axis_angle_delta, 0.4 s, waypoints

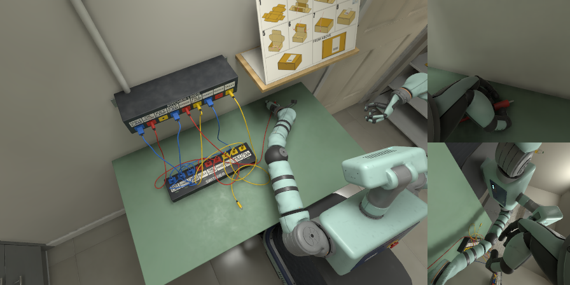R 415 -247 1074, 56 66 -50, -77 64 0, 13, tips 15 22 90, 14 58 91, 5 37 63. L 768 -113 810, 46 -59 -67, -79 -62 0, 13, tips 14 -21 90, 14 -57 91, 6 -36 62. Base. Camera 204 496 1806, 43 -17 -88, -43 -90 -3

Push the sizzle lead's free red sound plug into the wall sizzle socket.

right position: 0.0 0.0 0.0; gripper: 1.3; thumb: 0.0 -0.1 0.0; index: 0.0 0.0 0.0; middle: 0.0 0.0 0.0
left position: 0.0 0.0 -0.1; rotation: 0.39 -0.72 0.57 0.1; gripper: 1.0; thumb: 0.0 0.0 0.1; index: 0.1 0.5 0.0; middle: 0.0 0.0 -0.1
base: 0.0 0.0 0.0
